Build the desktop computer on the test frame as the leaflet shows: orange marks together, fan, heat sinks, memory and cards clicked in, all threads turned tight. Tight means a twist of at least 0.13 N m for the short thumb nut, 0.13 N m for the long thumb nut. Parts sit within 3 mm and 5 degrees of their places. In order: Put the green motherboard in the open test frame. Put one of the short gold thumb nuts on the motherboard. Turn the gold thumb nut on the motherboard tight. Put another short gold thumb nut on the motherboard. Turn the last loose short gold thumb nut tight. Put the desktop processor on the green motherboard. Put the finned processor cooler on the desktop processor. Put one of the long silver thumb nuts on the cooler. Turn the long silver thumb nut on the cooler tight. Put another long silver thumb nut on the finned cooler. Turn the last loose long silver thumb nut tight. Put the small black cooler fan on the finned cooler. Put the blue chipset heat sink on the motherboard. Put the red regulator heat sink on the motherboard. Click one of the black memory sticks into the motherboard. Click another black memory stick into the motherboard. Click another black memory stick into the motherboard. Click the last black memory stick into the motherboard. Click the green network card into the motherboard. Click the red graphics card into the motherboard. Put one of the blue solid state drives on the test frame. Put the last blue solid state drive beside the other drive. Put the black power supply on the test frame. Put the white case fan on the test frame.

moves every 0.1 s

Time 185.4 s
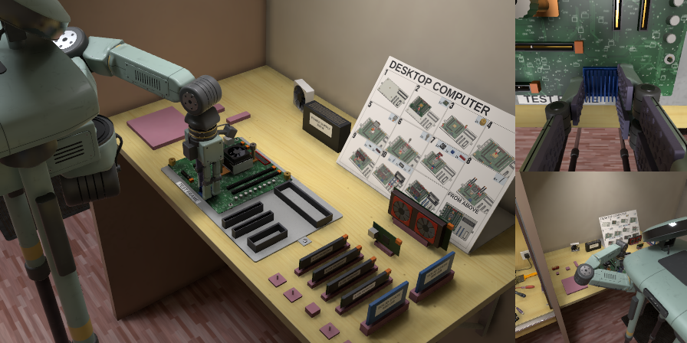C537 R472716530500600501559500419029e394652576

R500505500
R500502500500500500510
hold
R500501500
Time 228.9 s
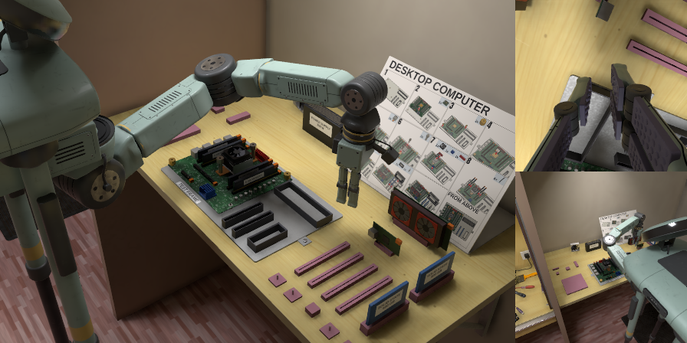C537 R554698499499600500445499417018e481657552

R547499464500530499500
R543504468500528498500
R530513478500519498500
R517518488500510499500
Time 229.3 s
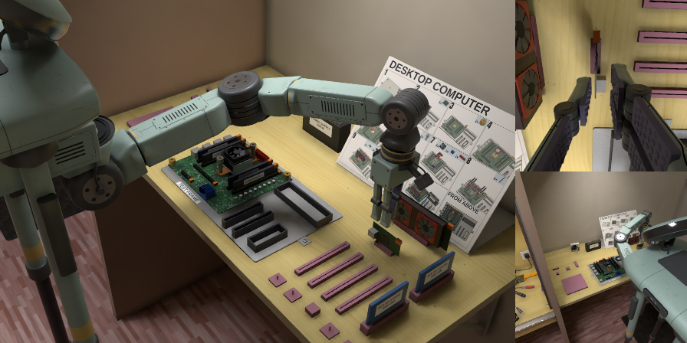C537 R569701486499600500420499440018e494659533

R507514497500504499500
hold
hold
hold
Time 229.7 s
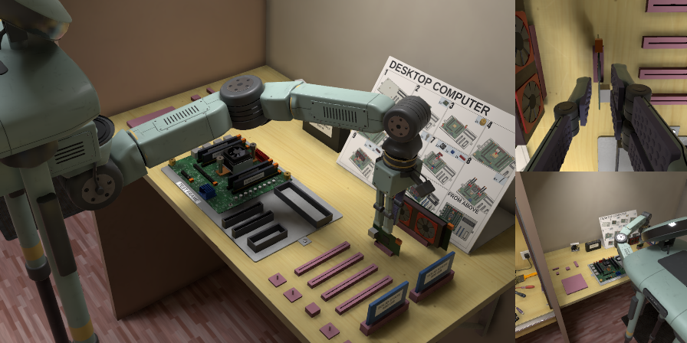C537 R570704486500600500419500442018e495661532

R500509501
R501517501
R501519501
R500517500500500500482
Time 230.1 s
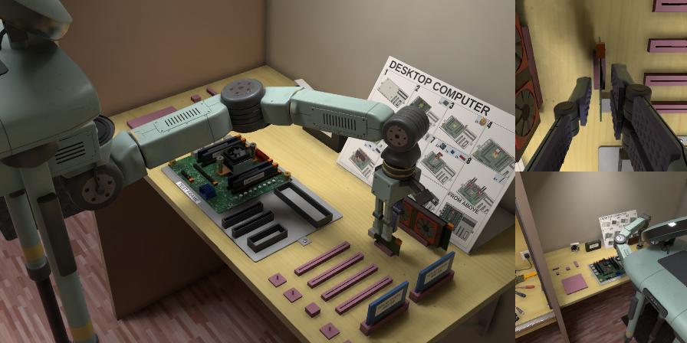C537 R571710486500600500419500442018e495663533

R500510500
R500504500
hold
hold
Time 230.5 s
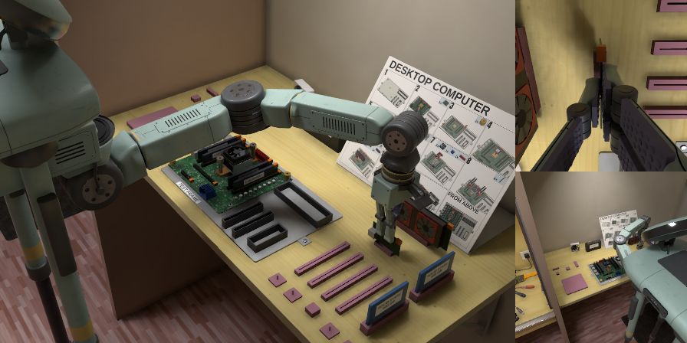C537 R571712486500600500419500442001e495665534

hold
R496488502
R490475505
R472471514
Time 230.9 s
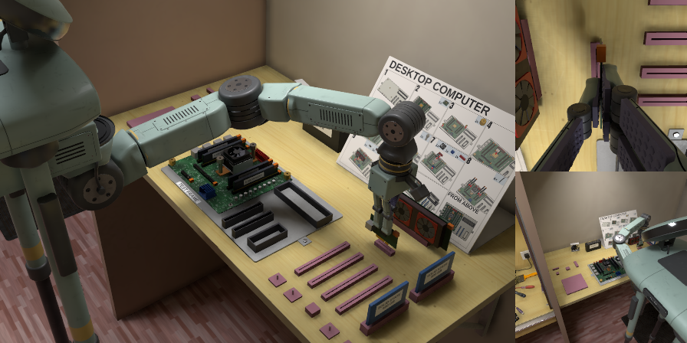C537 R568705488500600500419500442001e494662535

R457475524e469483540
R448484530e459481546
R444491530
R442495531
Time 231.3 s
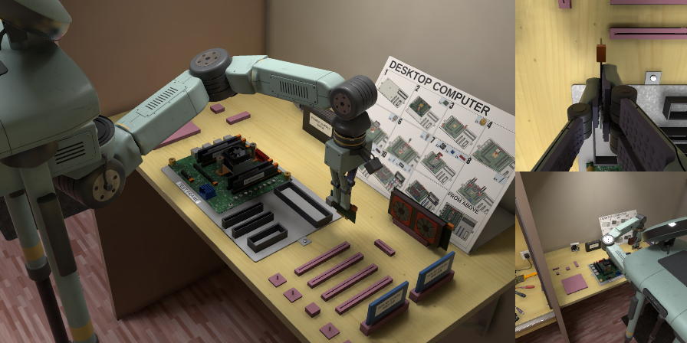C537 R545699500501600500419501442000e478655554

R442496531
R441496532
R442496531
R443496531e443498527
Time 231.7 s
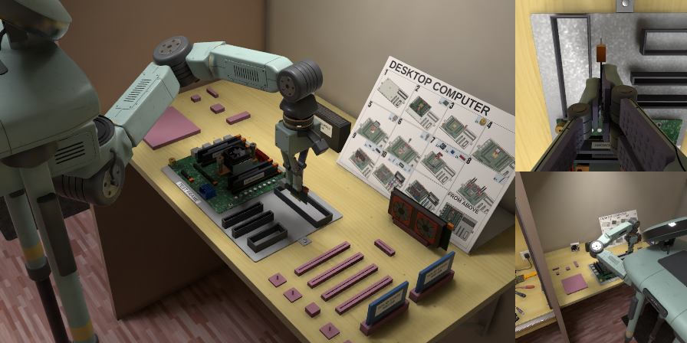C537 R520698514501600500419501442000e456655570

R443497531e435490522
R441497532e431493518
R442496531
R442496532e427499507
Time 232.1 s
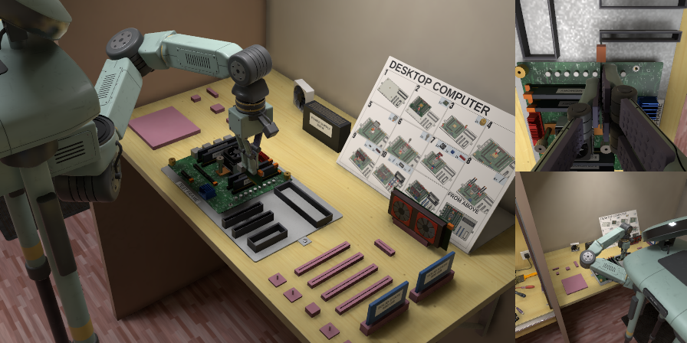C537 R499696526501600500419501442000e427654579

R442497531e424498500
R442498530e421496491
R443501531e422502485
R445507531e423504478
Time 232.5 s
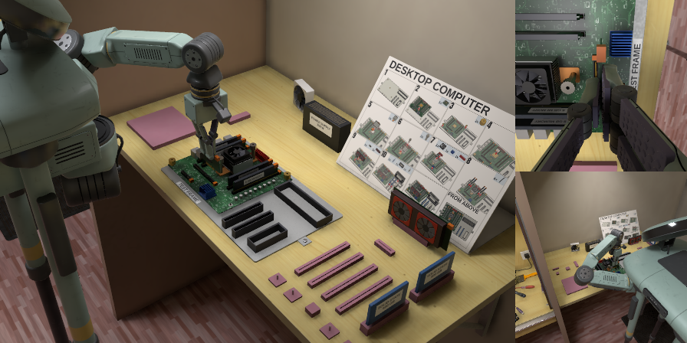C537 R471696541501600500419501442000e393654576

R449515528e431510475
R463523519
R481526510
R494518504
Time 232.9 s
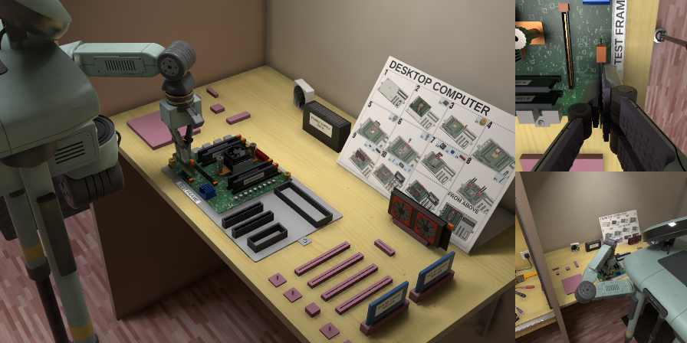C537 R458706548500600500419500442000e372660569

R499507501
hold
hold
R500502500
